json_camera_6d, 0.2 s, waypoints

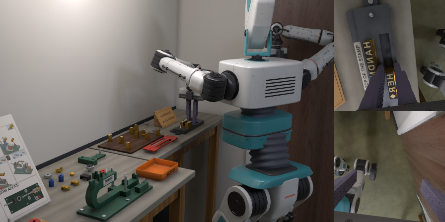R 519 -144 2252, -2 97 24, 82 -12 56, 128. L 122 54 2263, -3 97 24, 88 14 -45, 19. Base. Camera 632, 2 -97 -24
{"right": {"position": [0.519, -0.144, 2.252], "rotation": [-0.571, -0.212, 0.793, 0.820, -0.119, 0.559], "gripper": 0.128}, "left": {"position": [0.122, 0.054, 2.263], "rotation": [0.467, -0.203, 0.861, 0.884, 0.136, -0.448], "gripper": 0.019}, "base": [0.000, 0.000, 0.000]}

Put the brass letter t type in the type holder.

{"right": {"position": [0.519, -0.144, 2.252], "rotation": [-0.571, -0.212, 0.793, 0.820, -0.119, 0.559], "gripper": 0.128}, "left": {"position": [0.122, 0.051, 2.262], "rotation": [0.467, -0.203, 0.860, 0.884, 0.137, -0.448], "gripper": 0.029}, "base": [0.000, 0.000, 0.000]}
